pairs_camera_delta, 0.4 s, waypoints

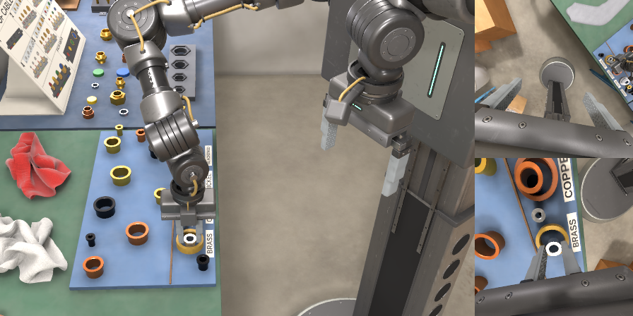R -102 167 1303, -2 76 65, 100 -2 6, 26. L 170 6 855, -2 76 65, -60 -53 60, 110. Camera 1020, 2 -76 -65

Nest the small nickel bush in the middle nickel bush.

R: position x=-2 y=-23 z=-16 rotation rx=-0.1 ry=-0.1 rz=+0.1 grip=-10 | L: position x=+0 y=+0 z=+0 rotation rx=+0.0 ry=-0.1 rz=-0.1
